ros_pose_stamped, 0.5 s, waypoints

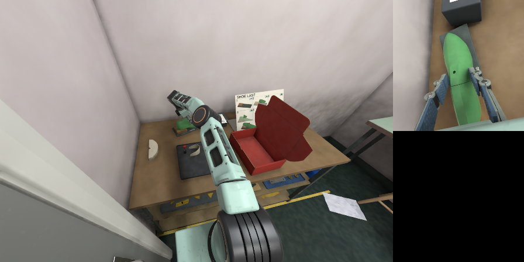R 804 -10 893, 31 -36 -88, -94 -26 -22, 51. Base. Head -13 43. Camera 0 117 1526, 71 -16 -68, -22 -98 0
pose: {position: {x: 0.8039, y: -0.0100, z: 0.8929}, orientation: {x: 0.758, y: -0.605, z: 0.240, w: 0.045}}
gripper: {position: 0.0507}
base: {forward: 0.0000, left: 0.0000, turn_left: 0.000}
head: {pan: -0.220, tilt: 0.750}

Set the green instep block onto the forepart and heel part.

gripper: {position: 0.0672}
